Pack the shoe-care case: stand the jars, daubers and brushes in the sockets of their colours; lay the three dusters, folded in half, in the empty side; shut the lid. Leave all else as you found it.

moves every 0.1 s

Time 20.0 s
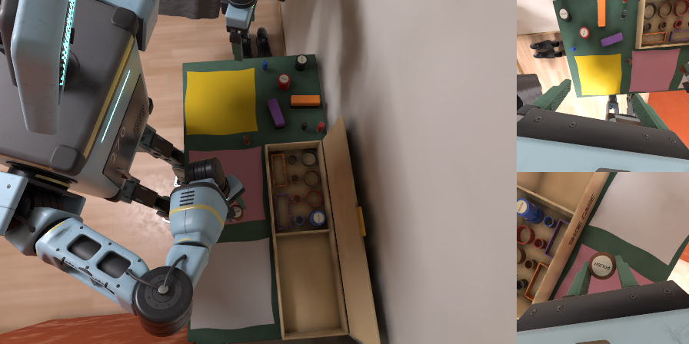C574 R479737284530591470430500428043e452653231 L485672381500600500477500403110e448610449

R537490525500483500500e508489518
R537492524500483500500
R538493524500483500500
R539496523501482499500
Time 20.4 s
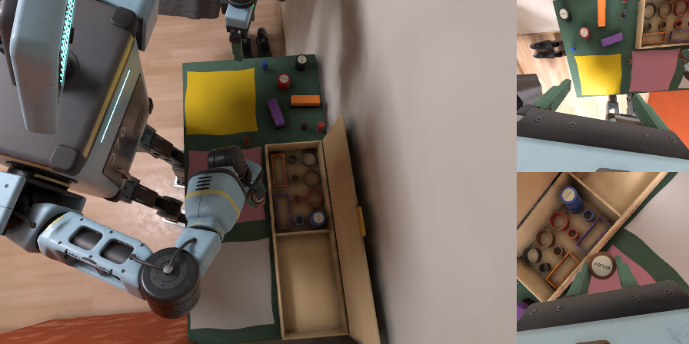C574 R496734295536591479451499413043e456650239 L485672381500600500477500403110e448610449

R540498522501482499500
R540500520500483500500
R540501521500483500500
R540501521500483500500
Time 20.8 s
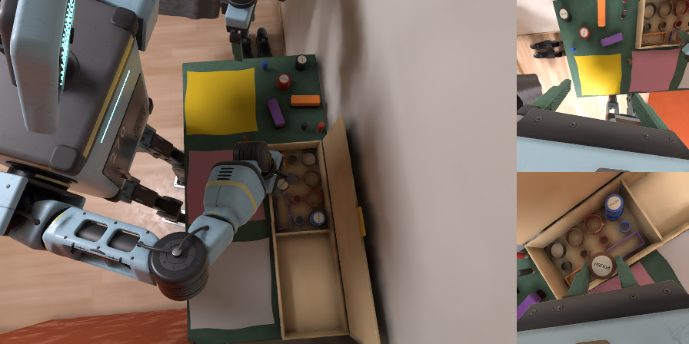C574 R513734304541591489475500403043e459652246 L485672381500600500477500403110e448610449

R540501520500483499500
R539502519500483499500
R536504518500484500500
R530508515500487500500
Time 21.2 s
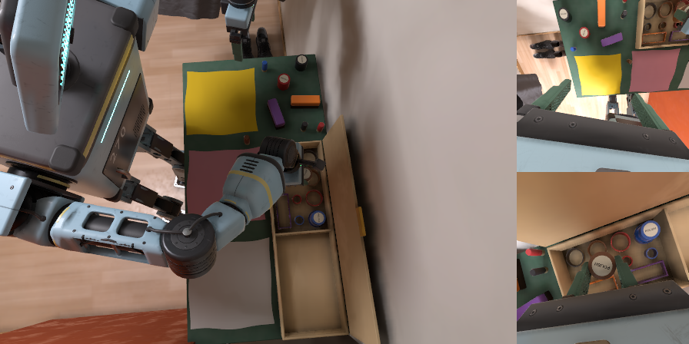C574 R530735313542591499500499400043e461657255 L485672381500600500477500403110e448610449

R524513511501491499500
R516518507501495499500
R510521503500497500500
R506522501
